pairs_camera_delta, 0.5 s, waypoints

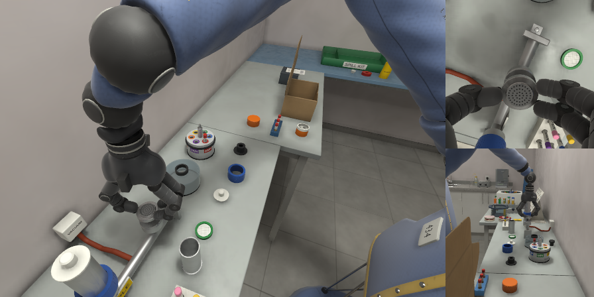R -167 138 461, -4 78 62, 100 6 0, 38, tips 0 -32 159, 15 28 160, -15 29 161. Camera 545, 3 -76 -65

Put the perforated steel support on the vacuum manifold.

position x=+0 y=+10 z=+9 rotation rx=+0.0 ry=+0.0 rz=+0.0 grip=-15 thumb thumb_x=+0 thumb_y=+9 thumb_z=-4 index index_x=+0 index_y=-7 index_z=-3 middle middle_x=+0 middle_y=-7 middle_z=-2
